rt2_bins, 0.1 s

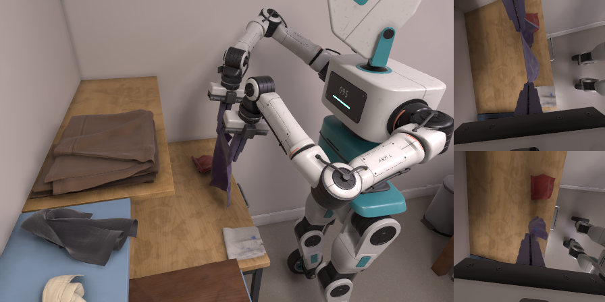R 504 -145 1057, 18 2 -98, -98 -5 -18, 2. L 495 23 1054, 18 -23 -95, -98 -5 -18, 2. Base. Camera 677 756 1575, -18 -81 -55, -98 20 3

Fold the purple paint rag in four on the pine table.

0 128 127 128 127 129 127 244 128 128 128 128 128 128 255 128 128 128
